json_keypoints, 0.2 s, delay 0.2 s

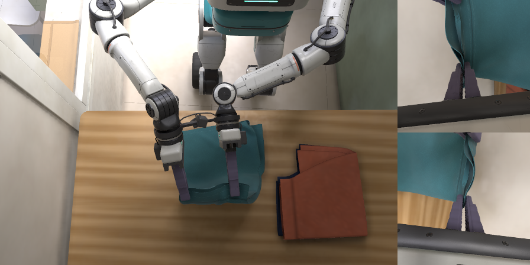R 723 -216 254, 73 20 -65, 66 4 75, 7. L 714 -84 251, 96 12 -26, -26 -1 -97, 5. Base. Camera 799 -179 1193, -25 0 -97, -2 100 0
{"right": {"points": [635.3, -239.8, 331.4, 714.5, -216.3, 243.3, 732.3, -215.4, 263.7]}, "left": {"points": [599.4, -97.7, 282.3, 711.1, -83.7, 239.0, 717.7, -83.4, 263.6]}, "base": [0.0, 0.0, 0.000]}

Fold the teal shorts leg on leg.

{"right": {"points": [649.1, -199.1, 331.6, 726.2, -171.0, 243.0, 744.5, -168.9, 264.0]}, "left": {"points": [603.9, -59.6, 281.8, 714.8, -37.4, 239.9, 720.8, -36.7, 263.2]}, "base": [0.0, 0.0, -0.068]}
